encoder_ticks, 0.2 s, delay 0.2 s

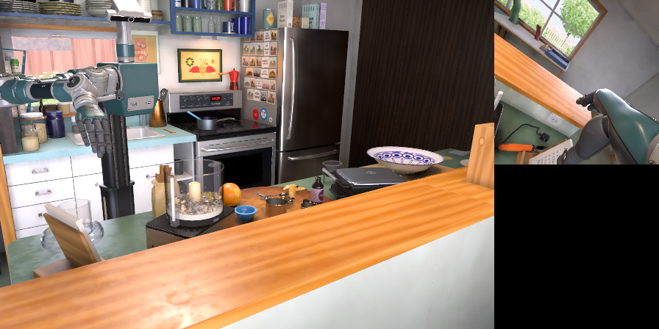R joints 67 85 -64 105 45 -53 55, 578 -467 360, 32 -12 -94, 87 -35 34, 96, tips 15 -12 123, 21 102 125, 4 107 125, -12 104 122, -28 102 104. Torso joints 915. Base. Camera 1498 -1020 612, -59 76 -27, 79 62 1
2815,3011,1317,3237,2565,1442,2672,96,15,-12,123,21,102,125,4,107,125,-12,104,122,-28,102,104,915,0,0,2048

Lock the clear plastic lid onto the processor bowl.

2795,3081,1312,3293,2605,1478,2660,96,15,-12,123,22,106,124,4,107,125,-13,107,121,-28,104,103,915,0,0,2048
